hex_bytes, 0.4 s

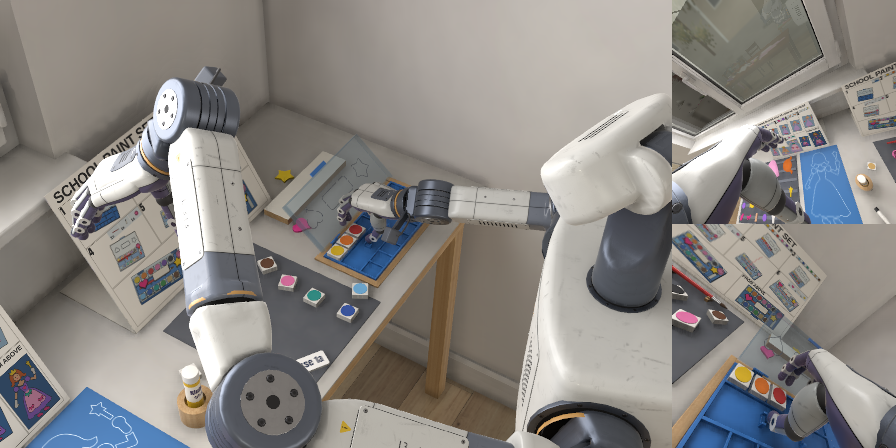R 30 1284 1328, -25 94 22, -76 -33 56, 45, tips 15 16 124, 23 76 125, 6 76 125, -10 41 63, -22 40 57. L -252 792 827, 0 100 0, 98 0 -21, 96, tips 15 12 123, 21 -106 124, 4 -106 125, -13 -107 122, -28 -104 102. Base. Camera 1310, -1 69 72, 100 1 0

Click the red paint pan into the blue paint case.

7D8771785AD886B74687980383B8048008008008008008008017FC81C7FE7FF80F800800800800800800000800800800800800800800800800800800800800800800800800800
